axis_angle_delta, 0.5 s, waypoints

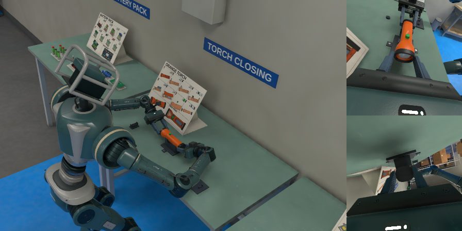R 506 -139 57, -2 91 -42, -100 0 5, 44. L 506 42 60, -3 -90 -44, -100 1 5, 52. Base. Camera -531 -1260 1339, 53 62 -58, 78 -62 5

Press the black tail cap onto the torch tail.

right position: 0.0 0.1 0.0; rotation: 0.04 0.09 1.00 0.5; gripper: 5.7
left position: 0.0 -0.1 0.0; rotation: -0.61 -0.78 -0.17 0.1; gripper: 6.5
base: 0.0 0.0 0.0
